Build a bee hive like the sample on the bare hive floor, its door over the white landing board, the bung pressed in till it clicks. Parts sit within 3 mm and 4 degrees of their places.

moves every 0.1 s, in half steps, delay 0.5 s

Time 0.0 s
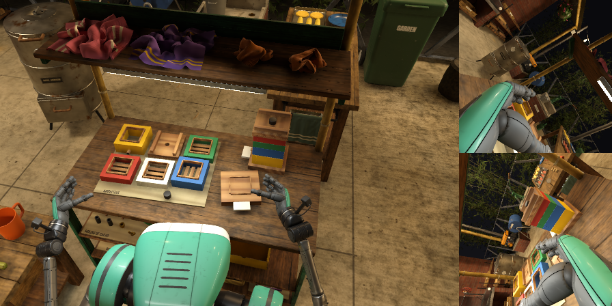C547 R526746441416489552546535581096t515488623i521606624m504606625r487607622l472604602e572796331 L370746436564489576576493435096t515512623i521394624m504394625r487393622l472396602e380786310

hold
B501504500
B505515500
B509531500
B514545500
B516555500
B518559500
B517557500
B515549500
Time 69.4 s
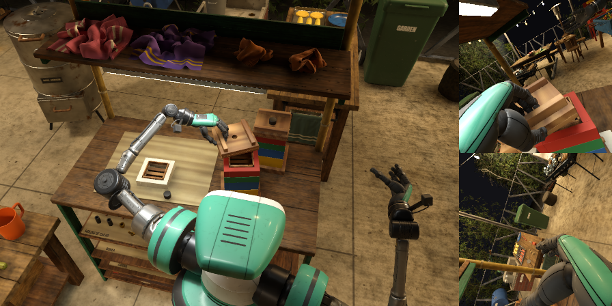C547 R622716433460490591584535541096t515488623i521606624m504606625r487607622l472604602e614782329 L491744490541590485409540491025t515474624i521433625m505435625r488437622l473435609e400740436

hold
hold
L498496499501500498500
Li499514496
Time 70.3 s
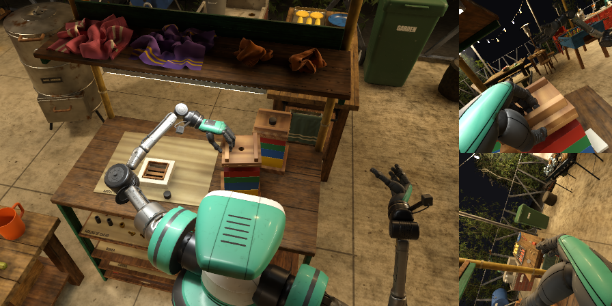C547 R622716433460490591584535541096t515488623i521606624m504606625r487607622l472604602e614782329 L495749486537590476409540512025t515474624i521433625m505435625r488437622l473435609e406742441

L500516494501494504500
L499518497499496502500
L501516498500498500500
L500512500
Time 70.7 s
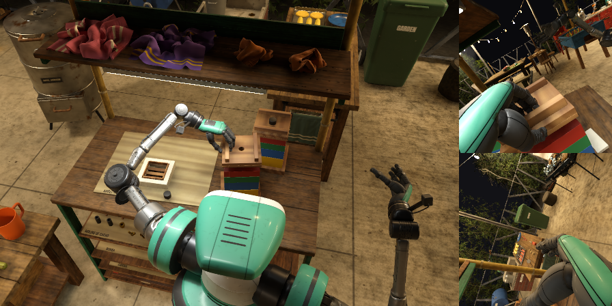C547 R622716433460490591584535541096t515488623i521606624m504606625r487607622l472604602e614782329 L495750486537590476409540511025t515474624i520433625m505435625r488437622l473435609e405742441

L500510500
hold
hold
hold
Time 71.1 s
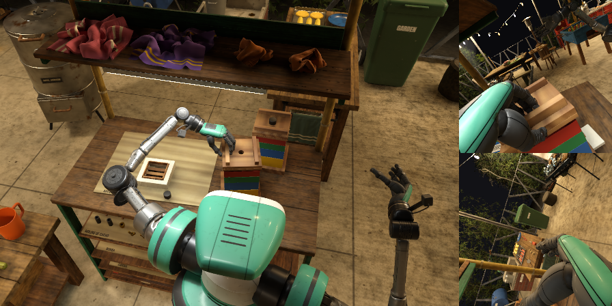C547 R622716433460490591584535541096t515488623i521606624m504606625r487607622l472604602e614782329 L495754485534591477407537508025t515474624i520433625m505435625r488437622l473435609e404742440

hold
L501500498500500500500t499479494i500511497m500504498r500505498l500501500
Lt499493498i500504499m500501499r500502499
Lt500501500i500499500m500499500r500499500l500499500
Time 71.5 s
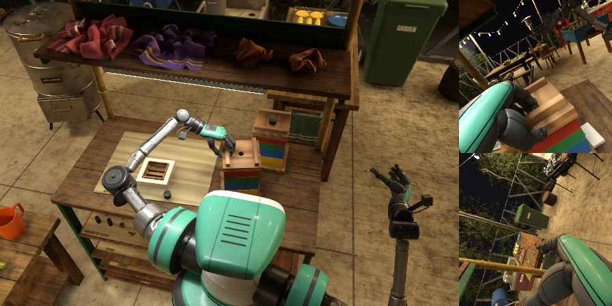C547 R622716433460490591584535541096t515488623i521606624m504606625r487607622l472604602e614782329 L495756485535591478407537508025t515474624i520433625m505435625r488437621l473435609e403742440

Lt500501500i500499500m500499500r500498500l500498500
Lt500501500i500498500m500498500r500498500l500497500
Lt500501500i500498500m500497500r500497500l500497500
Lt500505500i500494500m500494500r500493500l500493500
Lt500510499i500490500m500489500r500487500l500487500
Lt500508500r500488500
Lt500504500i501497500l500493500
hold
Lt500499500
